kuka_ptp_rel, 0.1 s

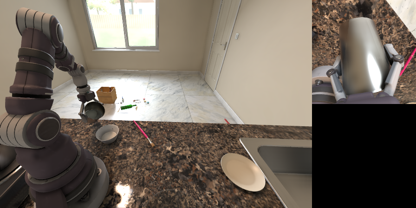R joints -41 32 27 108 25 46 125, 136 200 96, 2 -10 -99, 98 22 0, 69. Camera 60 -274 408, 57 62 -54, 74 -67 0

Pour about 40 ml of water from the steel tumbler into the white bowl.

GRIP(59.3)
